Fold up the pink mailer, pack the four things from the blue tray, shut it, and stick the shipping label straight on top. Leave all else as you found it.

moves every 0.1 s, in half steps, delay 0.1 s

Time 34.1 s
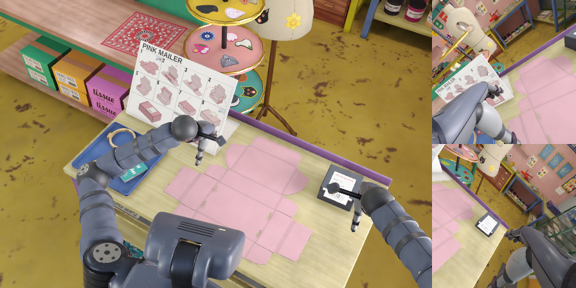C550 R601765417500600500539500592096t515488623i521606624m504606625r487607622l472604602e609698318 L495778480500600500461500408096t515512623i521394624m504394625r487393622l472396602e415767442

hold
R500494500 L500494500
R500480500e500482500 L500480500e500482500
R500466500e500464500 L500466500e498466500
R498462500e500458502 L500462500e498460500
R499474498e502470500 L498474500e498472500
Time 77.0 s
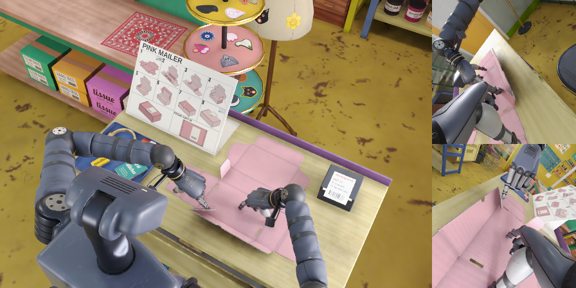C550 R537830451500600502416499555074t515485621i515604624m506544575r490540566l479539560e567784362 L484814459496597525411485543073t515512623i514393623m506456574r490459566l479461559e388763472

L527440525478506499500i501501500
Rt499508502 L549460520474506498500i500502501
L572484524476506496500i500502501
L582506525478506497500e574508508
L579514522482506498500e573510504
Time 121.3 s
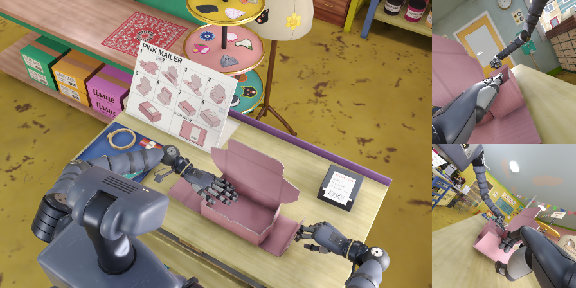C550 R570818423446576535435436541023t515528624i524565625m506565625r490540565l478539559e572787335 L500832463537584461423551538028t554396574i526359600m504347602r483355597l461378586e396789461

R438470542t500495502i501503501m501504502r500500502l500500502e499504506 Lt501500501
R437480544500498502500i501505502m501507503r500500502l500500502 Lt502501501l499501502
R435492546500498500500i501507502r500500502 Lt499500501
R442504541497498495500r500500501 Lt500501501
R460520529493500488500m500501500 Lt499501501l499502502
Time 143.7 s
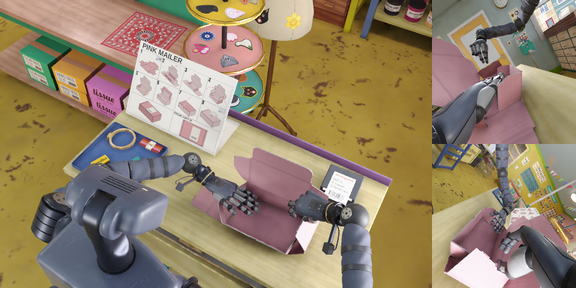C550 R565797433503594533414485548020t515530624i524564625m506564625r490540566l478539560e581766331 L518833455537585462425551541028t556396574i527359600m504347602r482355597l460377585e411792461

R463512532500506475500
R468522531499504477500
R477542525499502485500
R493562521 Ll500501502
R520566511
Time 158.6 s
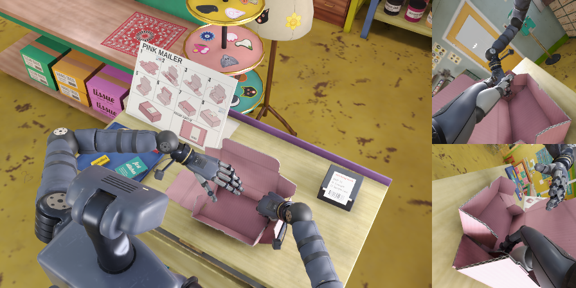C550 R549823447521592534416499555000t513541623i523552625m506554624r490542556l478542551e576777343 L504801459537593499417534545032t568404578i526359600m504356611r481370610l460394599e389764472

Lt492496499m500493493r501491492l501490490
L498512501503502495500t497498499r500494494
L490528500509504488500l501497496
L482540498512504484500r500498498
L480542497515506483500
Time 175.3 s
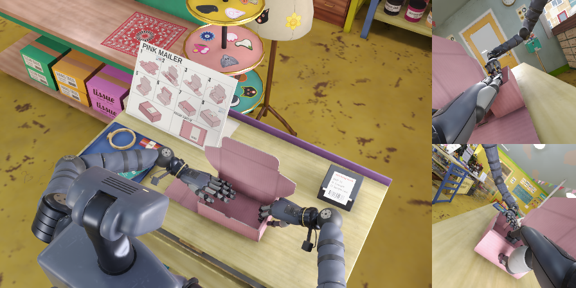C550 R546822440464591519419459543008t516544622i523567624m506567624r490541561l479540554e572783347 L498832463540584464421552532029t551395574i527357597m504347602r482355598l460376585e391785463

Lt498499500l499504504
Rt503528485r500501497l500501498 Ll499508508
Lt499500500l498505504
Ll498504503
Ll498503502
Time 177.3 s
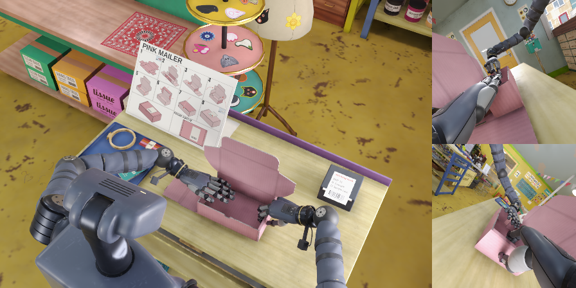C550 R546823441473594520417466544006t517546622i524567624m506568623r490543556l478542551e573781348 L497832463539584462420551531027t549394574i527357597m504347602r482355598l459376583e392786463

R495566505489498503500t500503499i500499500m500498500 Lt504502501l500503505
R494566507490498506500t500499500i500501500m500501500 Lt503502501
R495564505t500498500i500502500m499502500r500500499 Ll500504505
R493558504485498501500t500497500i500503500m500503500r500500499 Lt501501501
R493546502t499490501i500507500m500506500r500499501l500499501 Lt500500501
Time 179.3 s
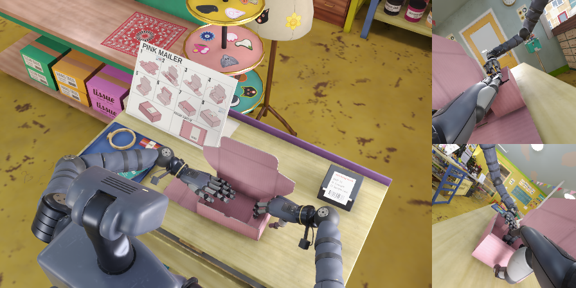C550 R544822442462590520420457542045t515519624i524578626m506580625r490540566l479539559e572784349 L498832463540584463421552532028t551395574i527357597m504347602r482355598l460378586e391785463

Ri499496499m500496500 Lt500501501
R503504503
Rm500498500
Rm500498500 Lt499500501
Ri500499500 Lt498500501
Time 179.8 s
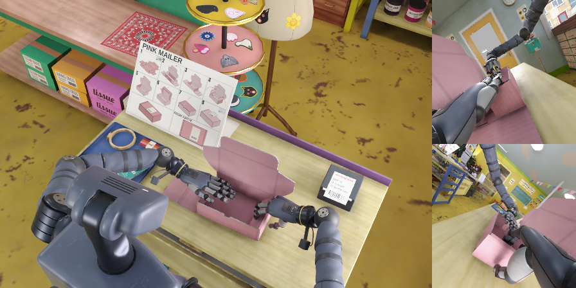C550 R544822442462590520420457542041t515519624i523575625m506575625r490540566l479539559e572784348 L498832463540584463421552532028t551395574i527357597m504347602r482355598l460378586e391785463

Rt499501500
R499504506498498500500t499504500i500501500m500499499 Lt499500501
R496504509499496498500 Lt499500501
R495504511497498495500t500504500
R496506509t500503500m500501500 Lt501501500
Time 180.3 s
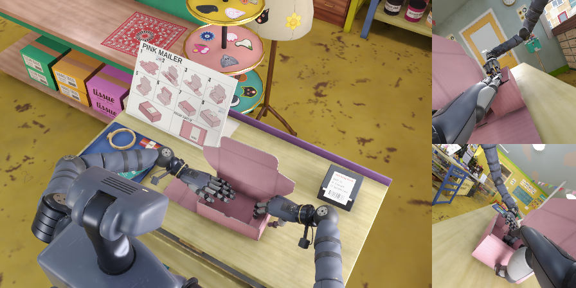C550 R543822442463591519419458541037t515523624i523576625m506574625r490540566l479539559e572783349 L498832463540584463421552532028t551395575i527357597m504347602r482355598l460378586e391785463

R499506506497500497500t500503500
R501508504497500497500t500503500
R501508504497498497500t500503500 Ll498503504
Rt500501500i500499500m500499500
R501508504498500500500t501510497i500494499m500494499r500500499l500500499 Lt500500501
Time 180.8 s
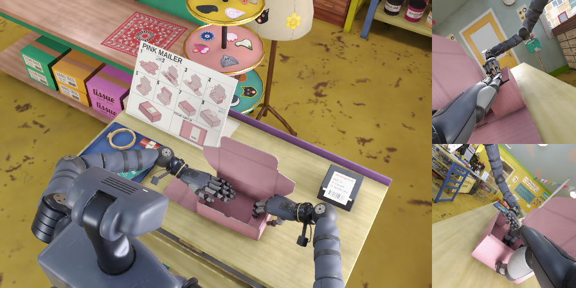C550 R543822443466592518418462542034t515527624i523576625m506575625r490540565l479539559e572783350 L498832463540584463421552532028t551395574i527357597m504347602r482355598l460376584e391785463

Rt502523492i499487498m500488497r500500497l501500497 Lt500500501l499504504
Rt504532487i499483497m499484495 Ll499505505
Ri499487497r500500497 Ll499506506
Rt503530487i499489497m499490497r500500497l501500498 Ll499506506
R496500507t503530487i499492498m500492498r500500497l500500498 Lt498500500
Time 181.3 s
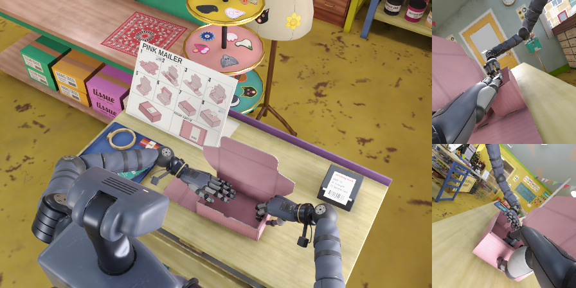C550 R544822442467593518417462542012t516535622i523562623m506562622r490541563l479539556e572782350 L498832463541584464421552532028t552395575i527357597m504347602r482355598l460377585e391785463

R496498507t503530486i499492498r500500497l500500498
Rt503531486i499491498m500492498l500500498 Lt498499500
R498498508t503531485i499489497m500490497r500501497l500501498 Lt498499500l499504503
Rm500489496l500501498 Lt499499500l499503503
R500498508i499488496r500501497l500501498 Lt500500499
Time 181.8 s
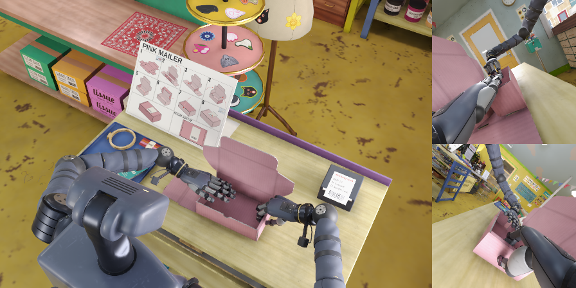C550 R544822442467593517417463542008t516538623i523561624m506561623r490542559l479540553e572782350 L498832464541584464421552532028t550394575i527357597m504347602r482355598l460378586e391785463

Lt501501500l498503502
R500498508498500500500t502531484r500501498l500501499 Lt502501500l498503502
R498498508499500498500l500501499 Ll498503502
R499498506499500498500 Ll498502501
R499498506499500498500 Ll498502500
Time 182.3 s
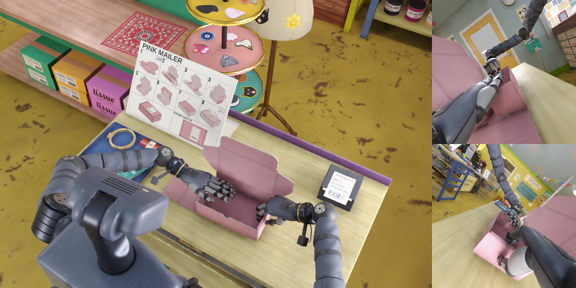C550 R544822442468593517417464542007t516538623i524560624m507560623r490543557l478541551e572782350 L498832464541584464421552532028t552395574i527357597m504347602r482355598l460378586e391785463

R500498506498500500500t502533484i498488496m499488496 Lt499500500l498501499
Ll498501499
Ll498501499
Ll498500498
Ll498501498
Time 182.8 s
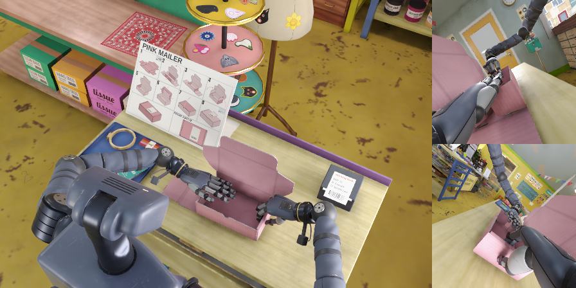C550 R544822442469594516416465543007t516539624i523560624m507560624r490543556l478542551e572782350 L498832464540584464421552532028t550395574i527357597m504347602r482355598l460375583e391785463

Ll498501499
R499506506 Ll498501499
R499516504499502498500t502533482i498487495m498487494 Ll498501499
R498526501497502495500e500498498 Lt501501502l499502501
R498538501495502495500 Ll499503503
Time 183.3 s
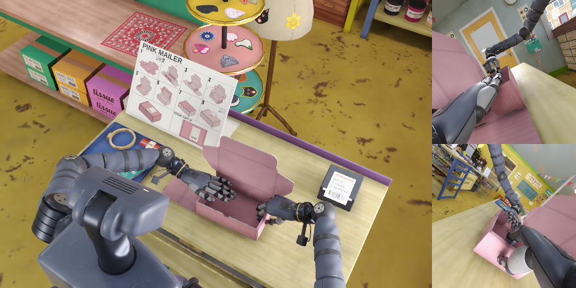C550 R544822442471594517416466543005t516540623i523559624m506559624r490543557l478542551e572782350 L498833463538584461420551531027t550394573i527357597m504347602r482355598l458374578e392785463

R500548502491500494500t504532483i498486495m500486494r499500499 Ll500502504
R500558500490500491500 Ll500502504
R500564500488500491500 Lt502502503l500503505
R498570500484498490500
R498572500483498492500 Ll500503505
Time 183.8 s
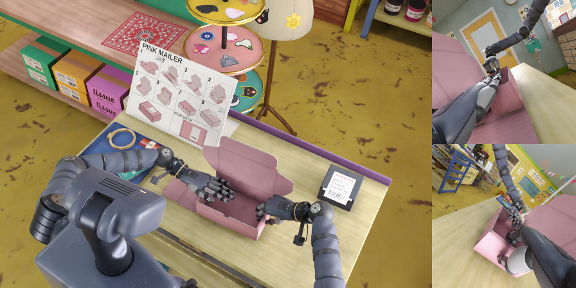C550 R544822442478596517415472544004t517541623i524559624m507560624r490543556l478542551e573780350 L497832463539584461420551531027t550394574i527357597m504347602r482355598l459376581e392785463

Lt501502502l500503505
R507508512498500501500 L506508510498500501500t502502501
L506508510498500501500
R505510512 Lt503501500l500503504
Ll500503504
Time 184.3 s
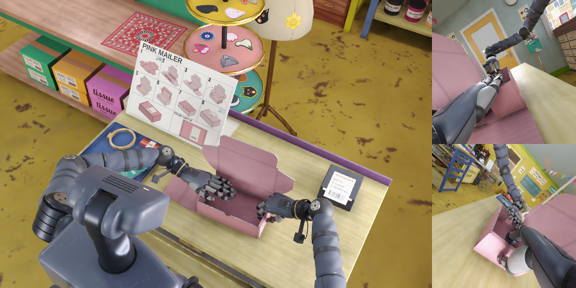C550 R545822444478596517415472544004t516540623i524559624m507560624r490543556l478542551e573780350 L498832464540584462420552531029t551396576i527357597m504347602r482355598l460377584e391785463

L496512499l500503504
R500510498498500500500 L500512500t500499499l500503504
Lt499499499l500502503
Lt500499499
Lt503500500l500502502
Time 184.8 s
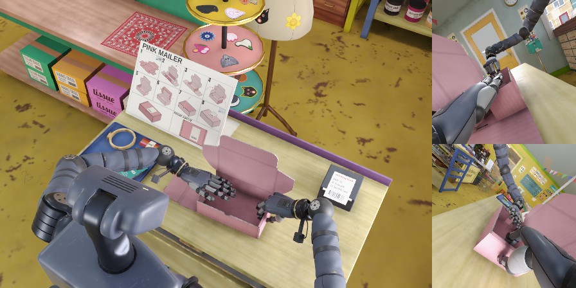C550 R545822444478596517414473544004t516541623i524559624m507560624r490543556l478542551e573780350 L498831464540584462421552531028t552395575i527357597m504347602r482355598l460377586e391785463

Lt504501500l500504504
R500510500t504530485i497487495 L498516500
R500516500t502515494i499494498m499493497 L498520500t501500500l499501501
R500528500t500499500i501500500m500500501 L498530500
R500536498t500499500i501502500m500502500 L499532498l499500500
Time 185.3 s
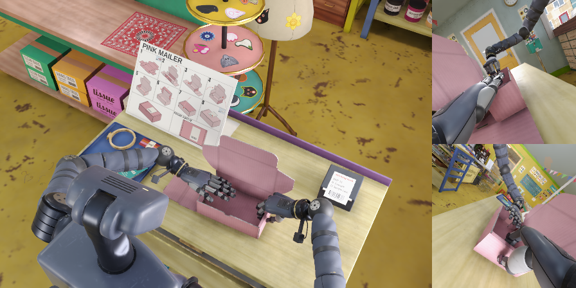C550 R545822444478596518415472544006t516539624i524559624m507560624r490543556l478542551e573780350 L498832464541583463421553531030t556396574i527357597m504347602r482355598l460377585e392786463

R502538499t500498500i500503500m500503500 L498532500t497499500
R502540499t500497500i500504500m500504500
R502540499t499487500i500509500m500509500r500498502l500499502 Lt501501500
Rt499479500i500513501m500513501r500498504l500499503 Ll499503503
Rt499484501i500509501m500508501r500497509l501497504 Lt504502500l499503504
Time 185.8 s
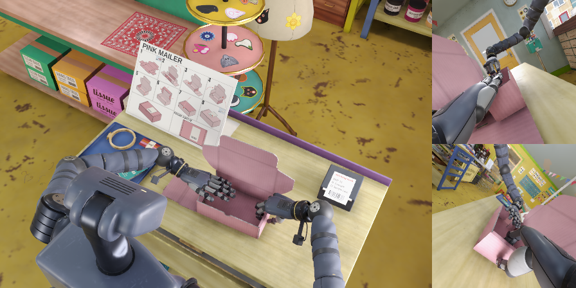C550 R545823444479596521415472544028t515527624i524570625m507570624r490542557l478541552e573781350 L498832465541584463421552531028t552395574i527357597m504347602r482355598l460376584e392786463

R500536500r500498509l501499505 Lt502501501
R498532501t500499500r500499508 L499530498l499504504
R495520505487496503500m499500500r500500507l500500503 Lt501501501l499503503
R492508508485492509500r500501507 Lt503501501l499503503
R491496510488490514500r500502507l500500502 Lt504502501l499503504
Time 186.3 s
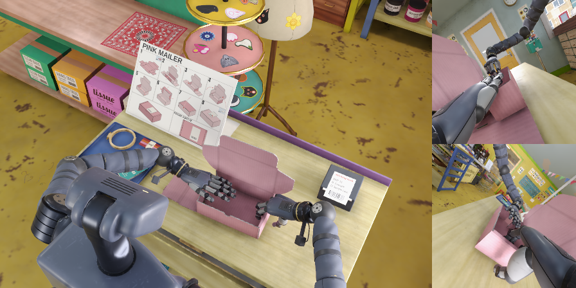C550 R546823443477595519415471544039t515519624i524574625m506574625r490538565l478539558e573781349 L498832464541584463421552531029t553395574i527357597m504347602r482355598l460376584e392786463

R494490509496494516500r500503506 Ll499504505
R496490507502498517500r500503503
R497496505506500516500r500501497e496506499 Ll499504505
R499502504505500512500r500500495 Ll499504504
Rr500499495 Lt501500500l499505505
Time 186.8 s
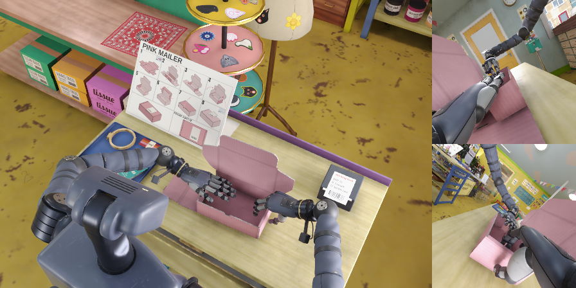C550 R543820445463591519419458540039t515520624i524574625m506574625r490541570l478539559e571782353 L498832465541584464421552532030t557397575i527357597m504347602r482355598l460376584e392786463

R501502502500500502500r500500498
Rr500499499 L497530497
Lt501501500l498504504
L497530497t500500501
Lt499500501
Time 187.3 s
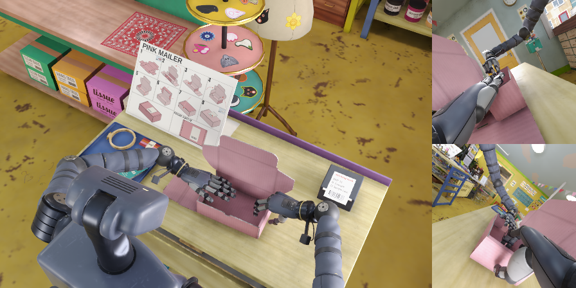C550 R543820444461590519419457540039t515520624i524574625m506574625r490540566l478539559e571782352 L498832465541584463421552532030t557396574i527357597m504347602r482355598l460378586e392786463

R501502504
hold
R501506504 L495526497490500508500t500501501l499503503
R501516504 L496512493478500513500t501501501l500503503
R501526504 L490504489471500518500t500501500
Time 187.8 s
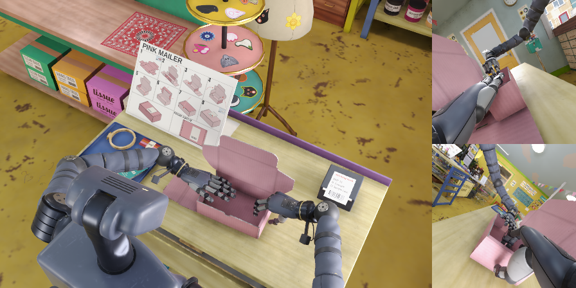C550 R543821444461590519419457540039t515520624i524574625m506574625r490540566l478539559e571782352 L498832464540583462420552531030t556396575i527357597m504347602r482355598l460379586e392786463

R501534502 L480506491t500500499
R502538500 L468512496
R500538500r500500501 L462514503t500499500
R500538500 L465516510e478492499
L468516515
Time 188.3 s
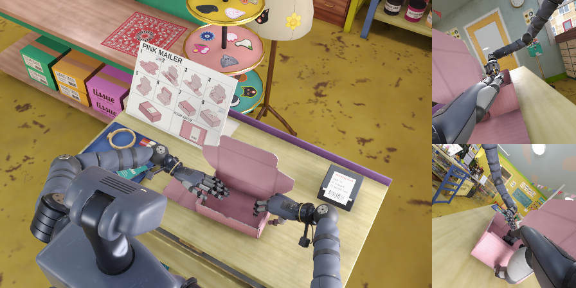C550 R543822445462590522419456539039t515520624i524574625m506574625r490541565l478539559e570784352 L491830463536581454418551526030t556396574i527357597m504347602r482355598l459379587e388784463

L472504512498500508500l501501502
Rr500498501 L484476506510498511500
L497448503519498513500
R500536500489498501500 L504434509525496515500l500498498
L502438517525496515500l500497497e483436520
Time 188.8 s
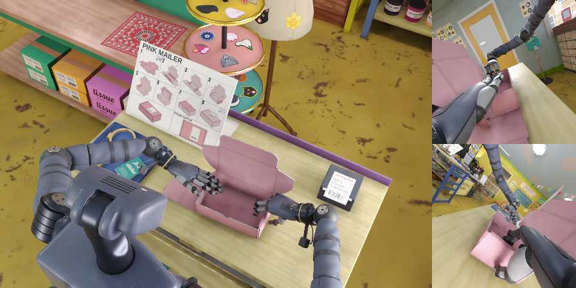C550 R543822445462590523419456538039t515520624i524574625m506574625r490541564l478539559e570784352 L486822465530588464414542530029t556396574i527357597m504347602r482355598l460380589e381777464

Rr500498502 L498442524525496515500
Rr501497502 L496444532526496513500
L497448538526496513500l500500499
Rr501497503 L497460536522498512500
L500480525513500507500
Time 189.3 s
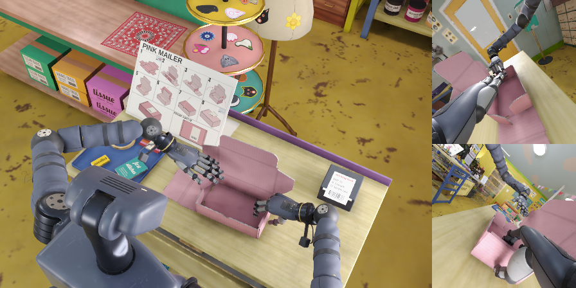C550 R543822445462590522419456538039t515520624i524574625m506574625r490540565l478539559e570784352 L484807473520597488409523534029t556396574i527357597m504347602r482355598l460378586e378762469

hold
hold
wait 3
L506506508
hold
hold
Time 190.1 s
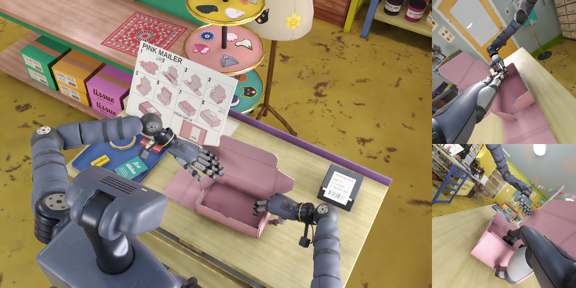C550 R543822445462590522419456538039t515520624i524574625m506574625r490539566l478539559e570784352 L484805475518598492408520535029t556396574i527357597m504347602r482355598l460377585e379760470

Rr500499502
Lt505504502i498502503m500503503
Lt521524515i495512512m499527519r501514512l500503504
Lt519554533i491525521m500580518r503557523l503529518
Lt493580545i491533522m502602481r506594498l513569510
Lt447591536i493525515m503576455r507586457l517577478
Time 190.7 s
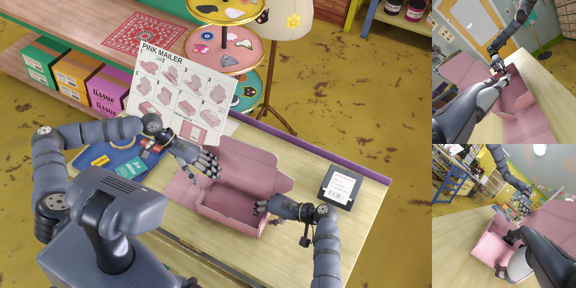C550 R543822445462590522419456538039t515520624i524574625m506574625r490540566l478539559e570784352 L484805475518598492408520535029t574417588i522368609m503379622r483374613l461384592e379760470

Lt447566518i497515507m502532458l512551460
Lt462537502m501506483l508517466
Lt487516497m500502493l504502488
Lt491506498r500500495l502500494
L500506508504492501500m500500497
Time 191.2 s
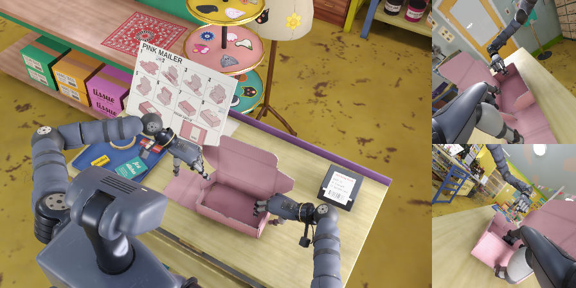C550 R543822445462590522419456538039t515520624i524574625m506574625r490540566l478539559e570784352 L484805475518598492408520535069t522510624i515394624m506457578r490460570l478461563e379760470

Rr500499501 L495510513512480503500
L492512517517474504500
L492512517517472504500
L494512515517472504500
L496514516517474504500
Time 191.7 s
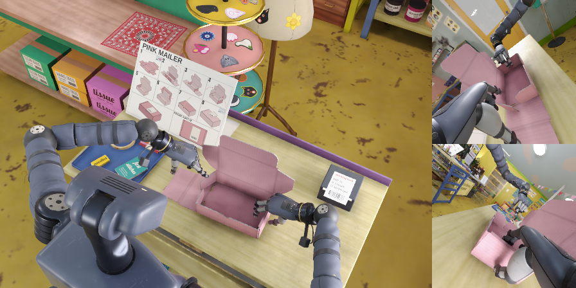C550 R543822445462590522419456538039t515520624i524574625m506574625r490540565l478539559e570784352 L481807477516599506403514520072t515512623i515394624m506457575r490460566l479461560e374757468

L496516516517474504500
L496516516517472504500e496498499
L497518512517472504500
L501520511517472504500
L501542511514480503500
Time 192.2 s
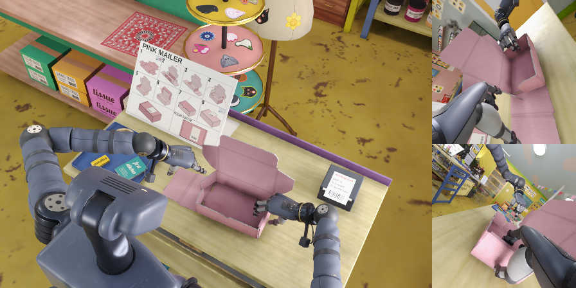C550 R543822445462590522419456538039t515520624i524574625m506574625r490540565l478539559e570784352 L479810480508596525400509497072t515512623i515394624m506457575r490460566l479461560e372757468

L501572511
Rr501499502 L509568498
L520538476
L534514469
L542506473
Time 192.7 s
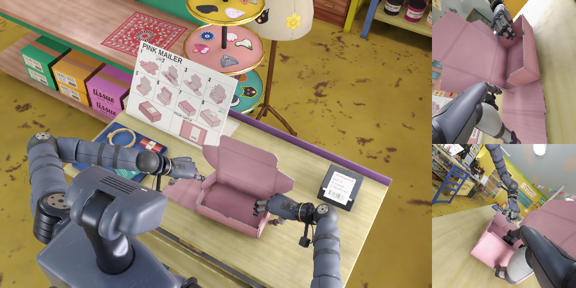C550 R543822445462590522419456538039t515520624i524574625m506574625r490540565l478539559e570784352 L480822479505595532401509489072t515512623i515394624m506457575r490460566l479461560e376765467

L548504483
L549504494
L548504506
Rr500498502 L544504513e541502510
L514500510
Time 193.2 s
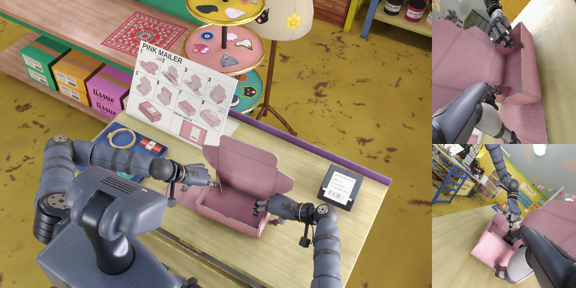C550 R543822445462590522419456538039t515520624i524574625m506574625r491540566l478539559e570784352 L492823474504595532401508489071t515512623i515395624m506457575r490460566l479461560e387770470

L475494500
L447494505
L440496518
L456500520
L484502513
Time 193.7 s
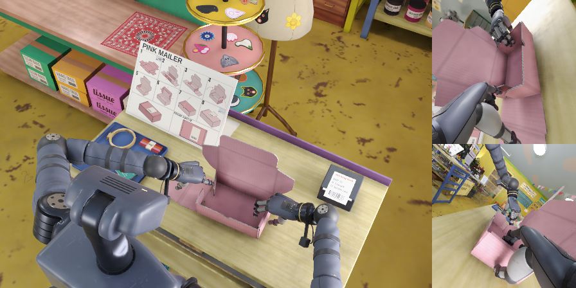C550 R543822445462590522419456538039t515520624i524574625m506574625r490540566l478539559e570784352 L484821476505595532401509489072t515512623i515395624m506457575r490460566l479461560e380766468

Rr500499502
hold
hold
hold
L491504510494506500500t500492502i500505502
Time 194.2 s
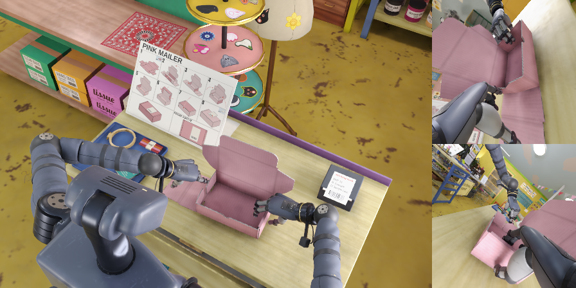C550 R543822445462590522419456538039t515520624i524574625m506574625r490540566l478539559e570784352 L482821476505595532401509489072t515512623i515395624m506457575r490460566l479461560e377765468

L480506516489514501500t500485502i500511502
L476506521489516501500t500486501i500511501
L476504521489516501500i500512497
L477506519487516501500i500510492
L477506519487516501500i500513483
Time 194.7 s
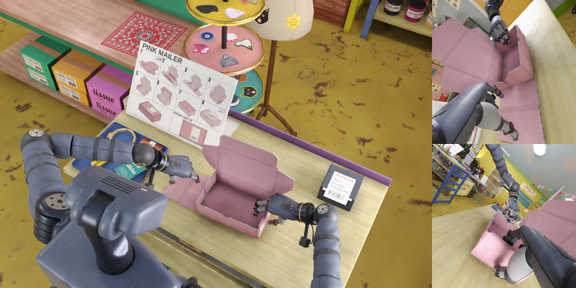C550 R543822445462590522419456538039t515520624i524574625m506574625r490540566l478539559e570784352 L476821479507597523400507501047t515496627i516410624m506457575r490460566l479461560e372760466

L477506519487516501500t500501497i500508487
L481508518487518501500t500495493
L483512518489518503500t500489486i500501497
L485516517489516503500t501488489i500502499
L490520516487516501500t501487500i502510496m500500497r500500498l500500498
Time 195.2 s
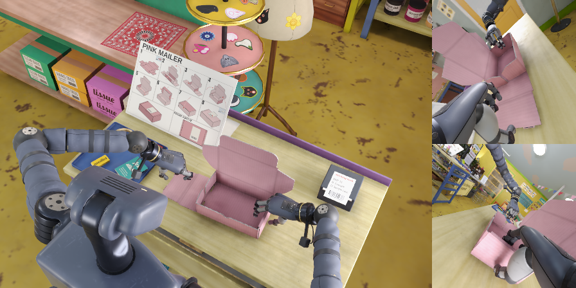C550 R543822445462590522419456538039t515520624i524574625m506574625r490540566l478539559e570784352 L469823483509599512401507516033t516488616i516421609m506457575r490460566l479461560e368756465

L494522515487518501500t499502501i500500499m500499500r499500500l500501500
L499526514489518501500t499501494r500500501
L501530513489516501500t499503492m500500501r500500501l500500501
L502532515487516501500t500501494e528514511
L503530513489516501500t500501497e530514512
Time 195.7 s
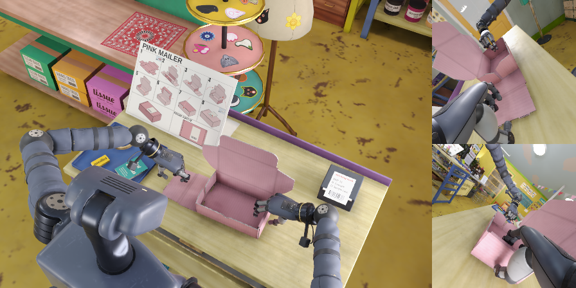C550 R543822445462590522419456538039t515520624i524574625m506574625r490540566l478539559e570784352 L468829485509600500405509530030t516484609i516422607m506456574r490460566l479461559e371760466

Rr500499501 L503518511493510502500
L503510505t500500499
hold
hold
L507510504
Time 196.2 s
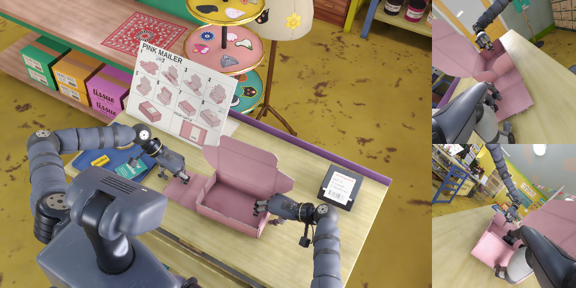C550 R543822445462590522419456538039t515520624i524574625m506574625r490540565l478539559e570784352 L467831486508600495407509536030t516485607i516422607m506456574r490460566l479461560e375762468

L512516501
Rr501498502 L515516498
L517510498
L517510498
L515510498
